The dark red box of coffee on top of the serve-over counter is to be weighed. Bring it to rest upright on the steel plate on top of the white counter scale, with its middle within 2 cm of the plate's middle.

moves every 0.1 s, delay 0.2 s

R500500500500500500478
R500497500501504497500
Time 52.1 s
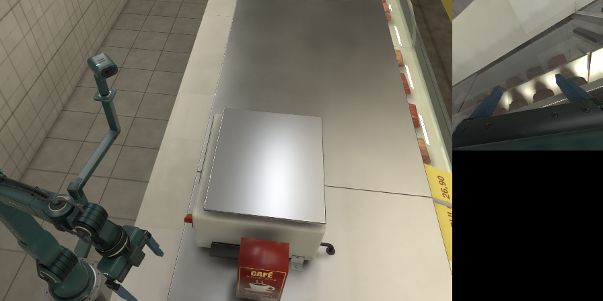C549 R455723343536592488541496591110

R501492499503511492500
R502486497507520485500
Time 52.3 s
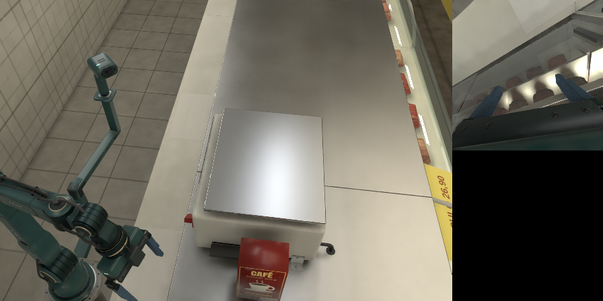C549 R455723343536592488541496591106

R503480496510527480500
R504476495515531476500
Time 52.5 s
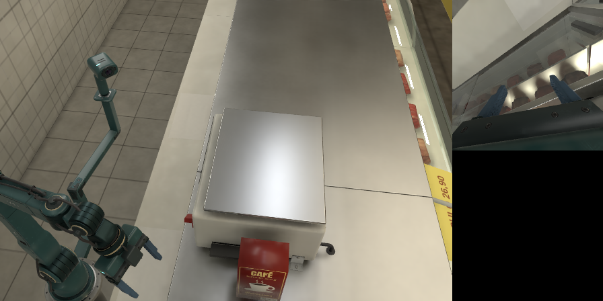C549 R455721343541590487548491587088

R506474495518532475500
R508474494521532475500
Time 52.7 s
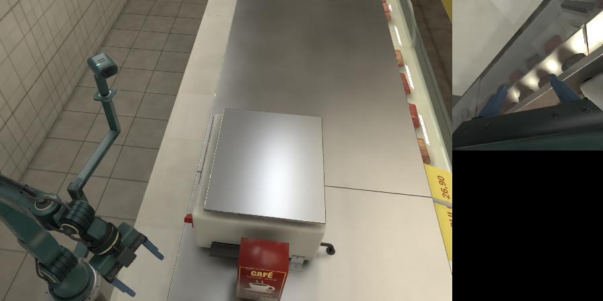C549 R456716342554583484564472571088

R511475495525531477500
R513475494528529478500
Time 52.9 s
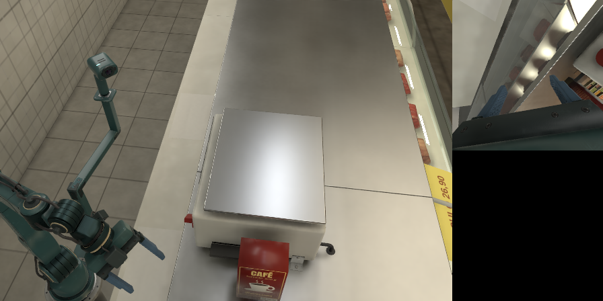C549 R457712341562577482570457556088

R515477494530528480500
R518478494533527481500
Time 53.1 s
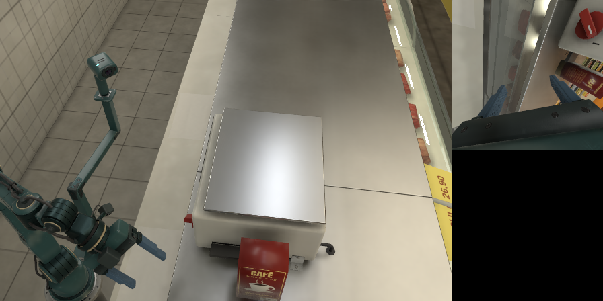C549 R459707340569570482571438533088

R520481494536526482500
R522483495538525484500
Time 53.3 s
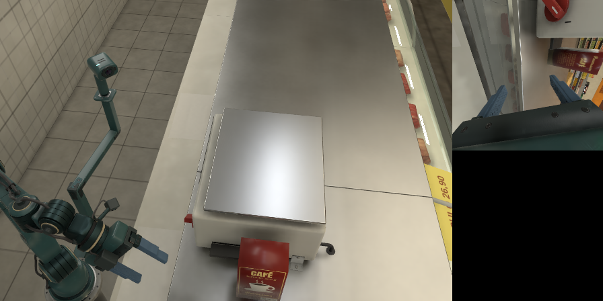C549 R462702339575564482565424505088

R523485496540525485500
R525487497542524486500
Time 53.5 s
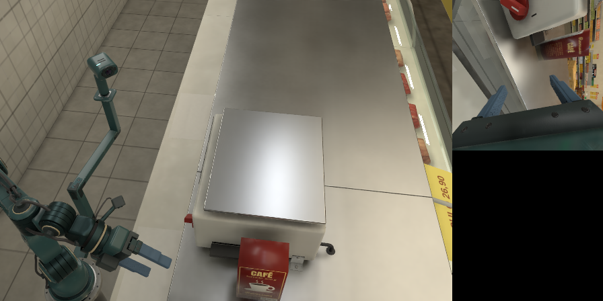C549 R466699337579558483554419476088

R526489498543523487500
R528491499544522487500
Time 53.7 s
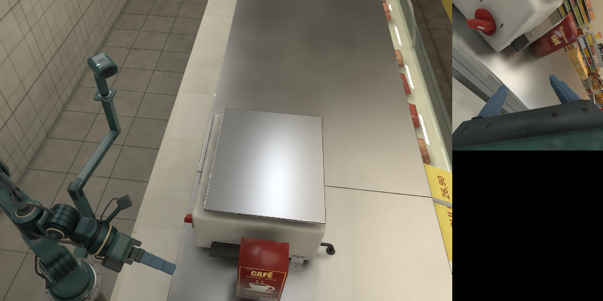C549 R471696337582555485540426446088

R531493500544521487500
R533495499541519486500
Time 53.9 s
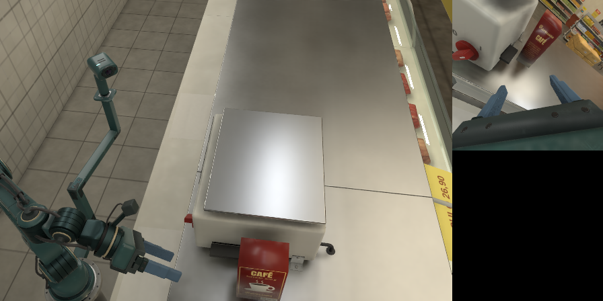C549 R476694336585551488524442422088

R535496501535515486500
R534497501527511487500
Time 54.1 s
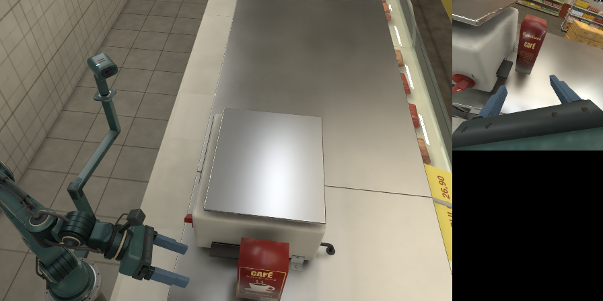C549 R482693336588547490507466406088

R528499501517506489500
R520500501508503492500
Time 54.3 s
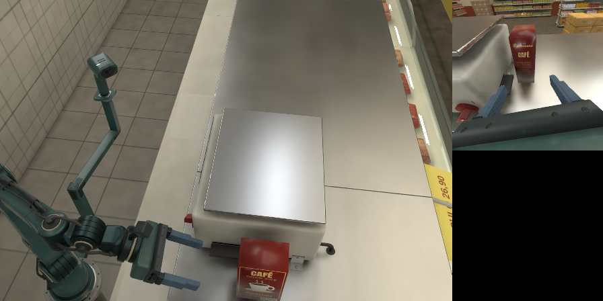C549 R489692336591540491496488401088

R510500501503501495500
hold
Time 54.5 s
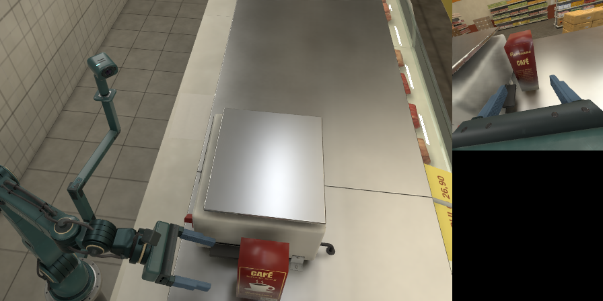C549 R495692336593535492492499400088

hold
R506504500499500499500
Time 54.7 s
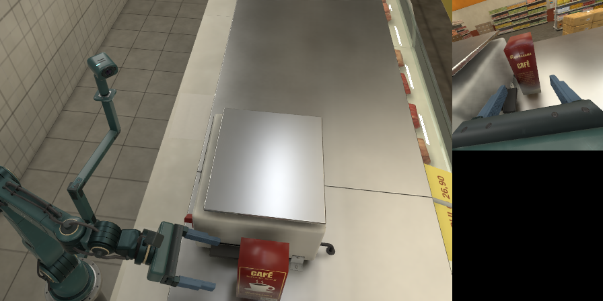C549 R496692337594532491491500400088

R513507500499501498500
R522510499500502497500
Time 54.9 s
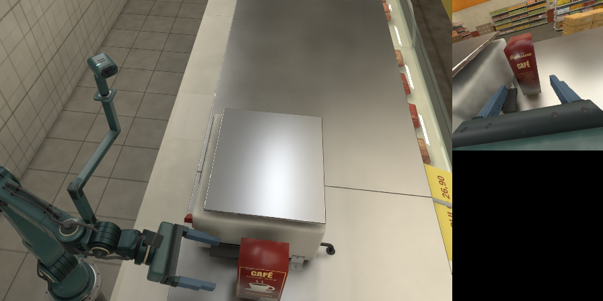C549 R496692336594532491491500400088

R527508498500502496500
R532508497
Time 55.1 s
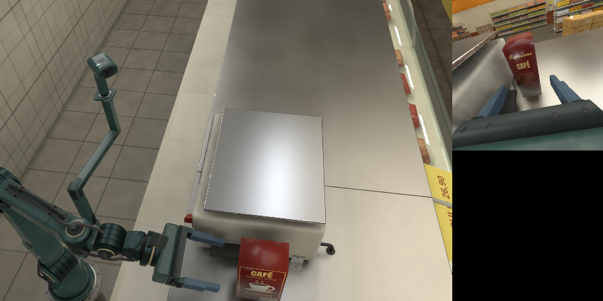C549 R500693336595531490490500400088

R534506497499501498500
R533505497
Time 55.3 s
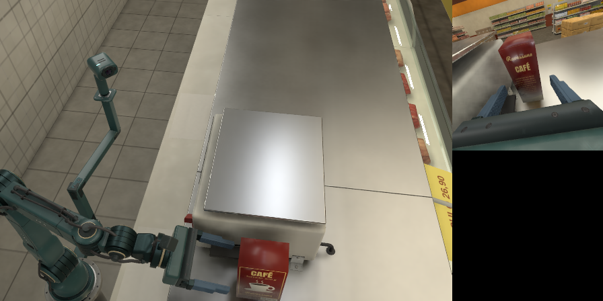C549 R505695336595528489489500401088

R529504497
R524503497500500499500
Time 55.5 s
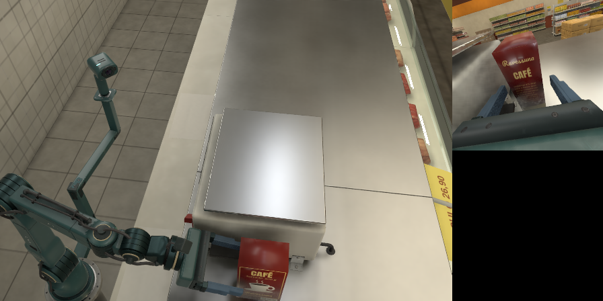C549 R512696335596527488488500401088

R520502497
R516501498
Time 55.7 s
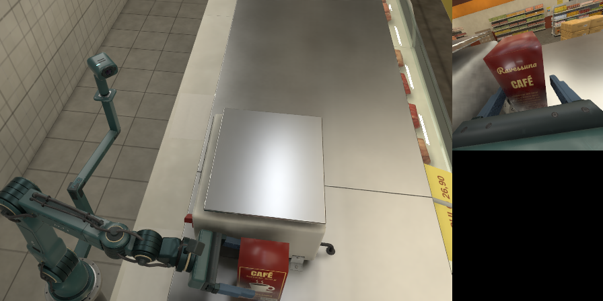C549 R517697335596527488488500401088

R511500498
R506501499
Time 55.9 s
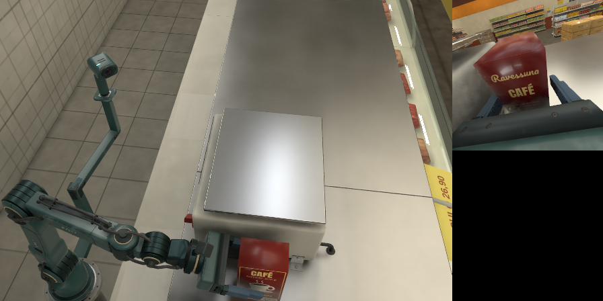C549 R521697334596526489488500401088

hold
hold
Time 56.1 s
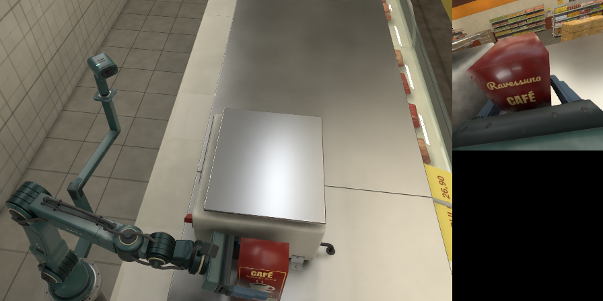C549 R523697334596526489488500401088

R500500500
hold
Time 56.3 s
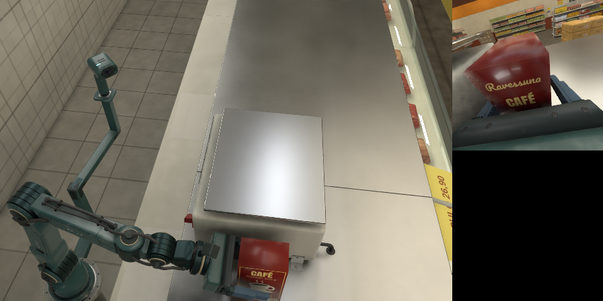C549 R523698334596526489488500401088

R500500500500500500460
R500500500500500500460
R500500500500500500460
hold
R500500500500500500460
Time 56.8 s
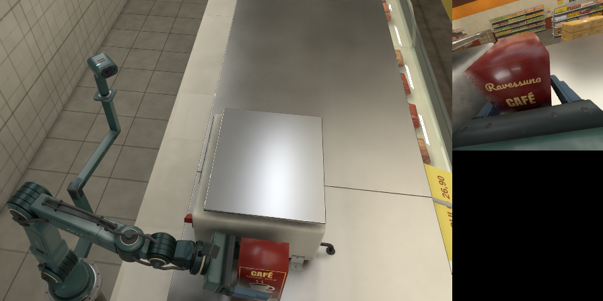C549 R524698334596526489488500401088

R500500500500500500460
R500500500500500500490
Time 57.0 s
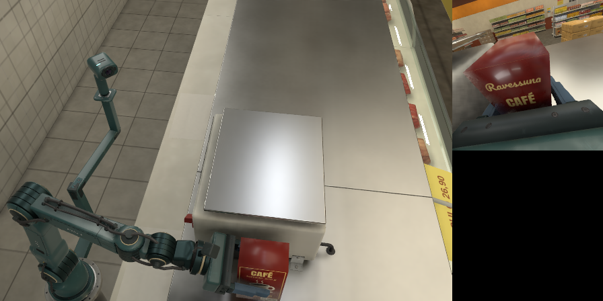C549 R524698334596526489488500401065

R500500500500500500490
R500500500500500500490
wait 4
R499495500
R497488500
R495478499
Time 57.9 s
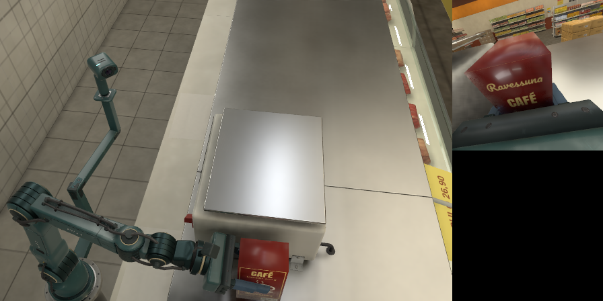C549 R524698334596526489488500401060

R493471499
R492471498
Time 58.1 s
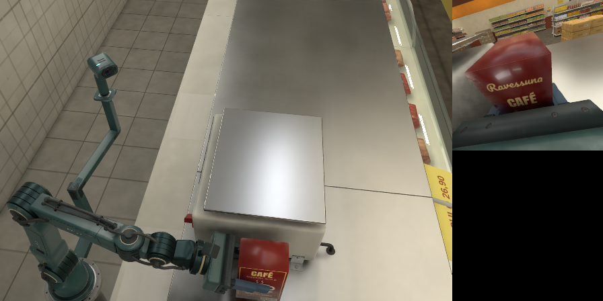C549 R523697334596527489488500401060

R493473499
R495483499
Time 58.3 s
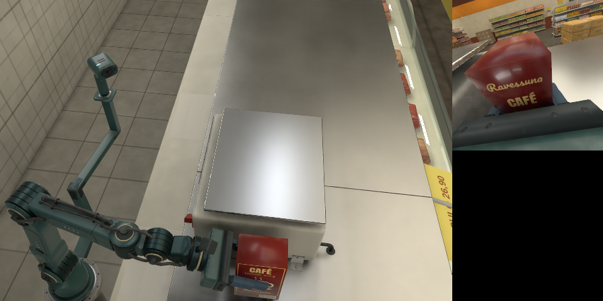C549 R522692333596527489488500401060

R498492500
hold
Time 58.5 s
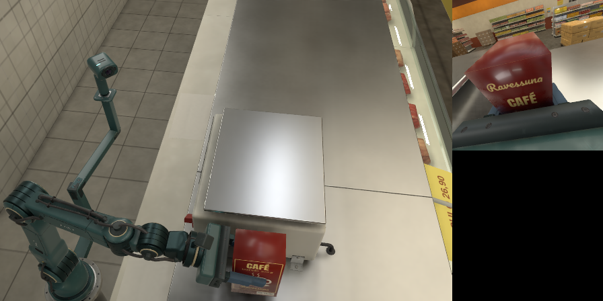C549 R521686333596527489488500401060

hold
R498489500
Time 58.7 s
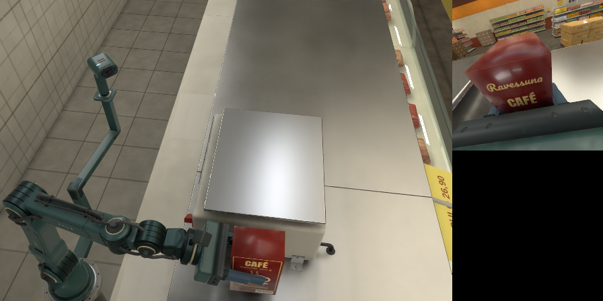C549 R520685333596527489488500401060

R496477499
R492464498
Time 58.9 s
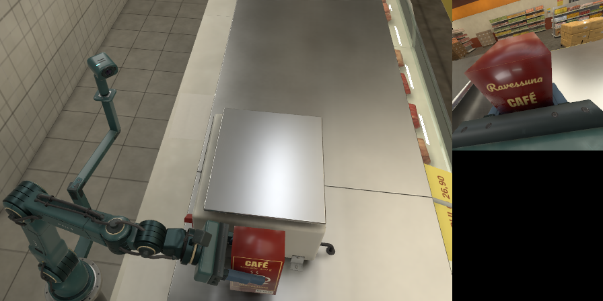C549 R520685333596527489488500401060

R489458498
R484451500
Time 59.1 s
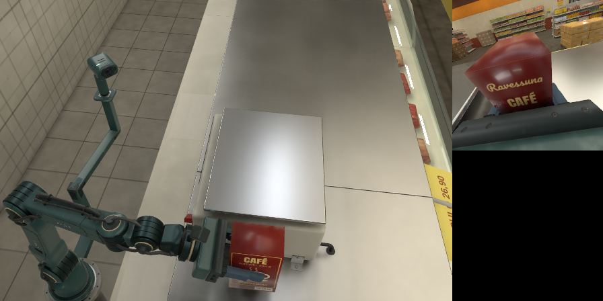C549 R519679333596527489488500401060

R481447502500500499500
R479446505
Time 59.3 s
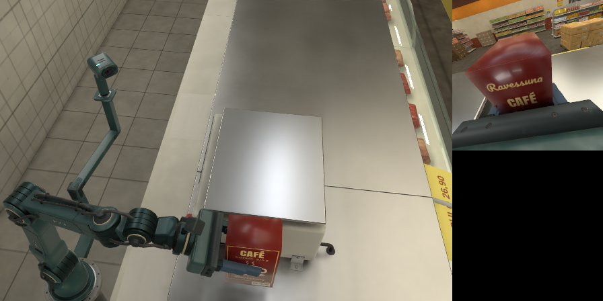C549 R517671333596527489488500401060

R478448508500499499500
R481455515
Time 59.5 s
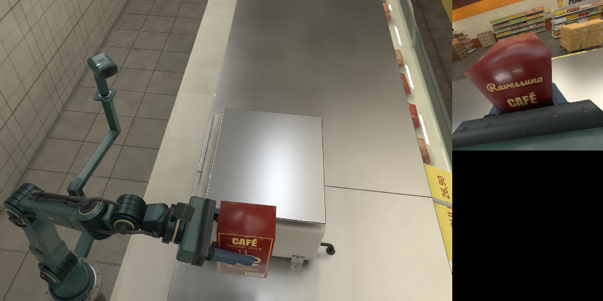C549 R513661333596527489488500401060

R485463520500498499500
R492469528500497499500
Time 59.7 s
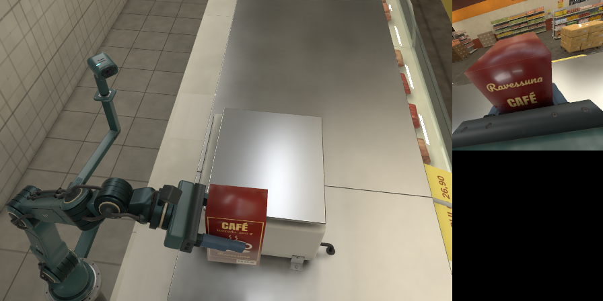C549 R509651335596527489489500401060

R502479538500496499500
R512488549500494499500
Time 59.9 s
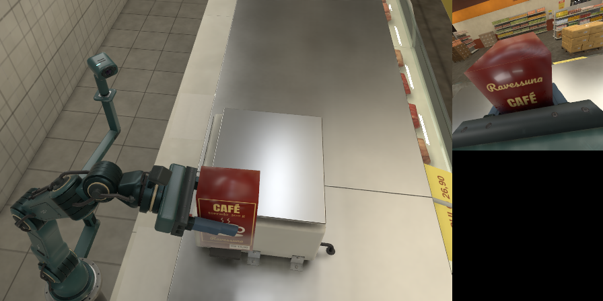C549 R506644339596526490490500401060

R520496556500493499500
R524501555500493499500
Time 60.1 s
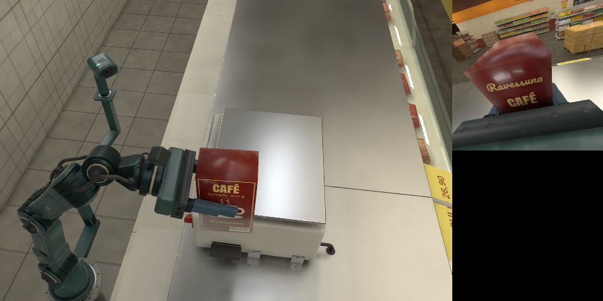C549 R507641347596526493493500400060

R527506554500494499500
R528508552500494499500
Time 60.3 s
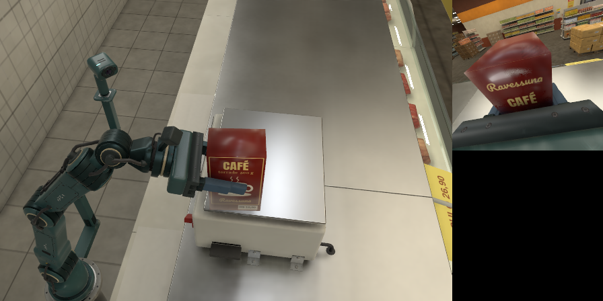C549 R511640358597526498498500400060

R528510550500494500500
R526511547500494500500
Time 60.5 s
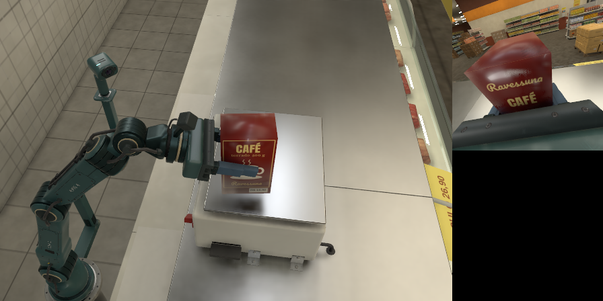C549 R517642369597526502501501400060

R523514542500494499500
R518515534500495499500
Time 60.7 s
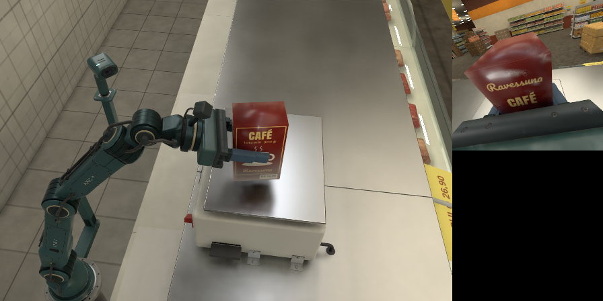C549 R522644378596526505506500400060

R513517524
R508517517500498500500
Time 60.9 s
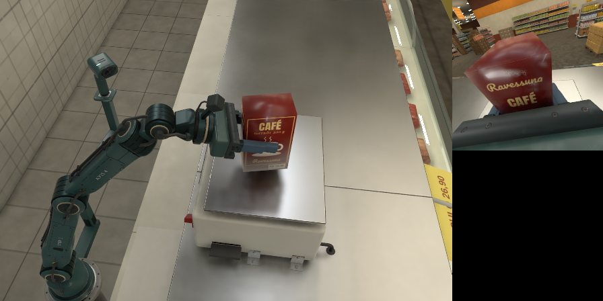C549 R527647386596525509509500400060

R504513509
R501509504
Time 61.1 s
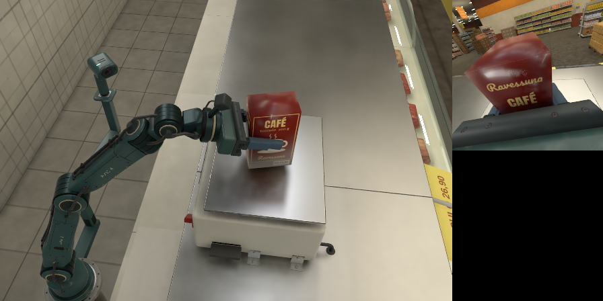C549 R529651391596525511511500401060

hold
R500502500
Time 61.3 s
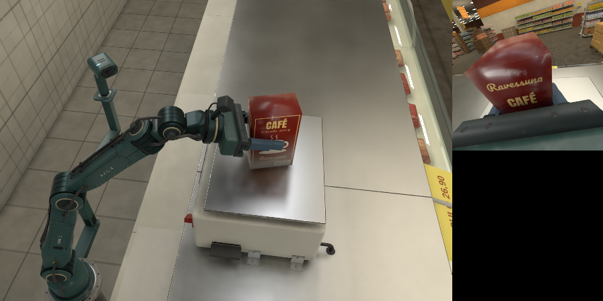C549 R530653392596525511512500401060

hold
hold
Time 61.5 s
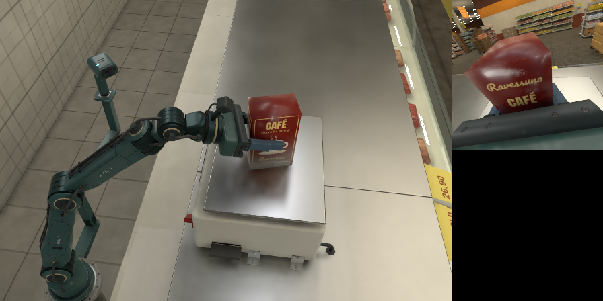C549 R530653392596525512512500401060

R500499500500500500500
hold
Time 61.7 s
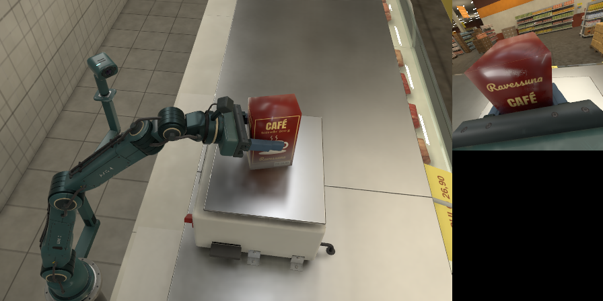C549 R530654392596525512512500401060

hold
hold
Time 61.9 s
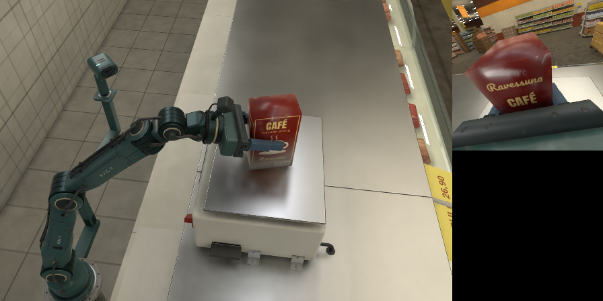C549 R530654392596526512512500401060

hold
hold
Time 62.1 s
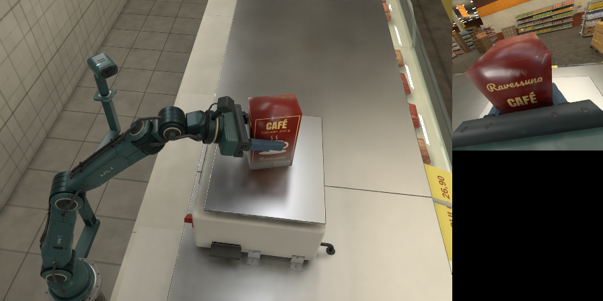C549 R530654392596526512512500401060

hold
hold
